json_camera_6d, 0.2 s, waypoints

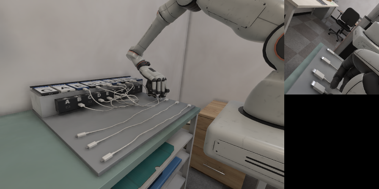R 87 23 788, 5 98 19, 78 8 -62, 3, tips 25 49 155, 25 85 157, 9 61 105, -14 57 94, -30 56 85. Base. Camera 254, 5 -96 -27
{"arm": {"position": [0.087, 0.023, 0.788], "rotation": [0.624, -0.178, 0.761, 0.780, 0.075, -0.622], "gripper": 0.003, "thumb": [0.025, 0.049, 0.155], "index": [0.025, 0.085, 0.157], "middle": [0.009, 0.061, 0.105], "ring": [-0.014, 0.057, 0.094], "little": [-0.030, 0.056, 0.085]}, "base": [0.000, 0.000, 0.000]}

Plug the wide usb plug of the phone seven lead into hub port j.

{"arm": {"position": [0.089, 0.036, 0.792], "rotation": [0.624, -0.178, 0.761, 0.780, 0.075, -0.622], "gripper": 0.004, "thumb": [0.024, 0.048, 0.155], "index": [0.025, 0.084, 0.157], "middle": [0.009, 0.061, 0.104], "ring": [-0.014, 0.057, 0.094], "little": [-0.030, 0.055, 0.085]}, "base": [0.000, 0.000, 0.000]}
